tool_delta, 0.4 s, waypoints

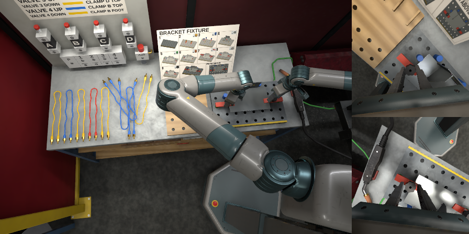R 546 1127 457, 0 100 0, -90 0 -43, 47. L 297 1127 432, 0 100 0, 50 0 87, 36. Base. Camera 1199, 1 96 29, 100 -2 0

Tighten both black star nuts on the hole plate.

R500500500501499616460 L500501500500500616464 B500500500
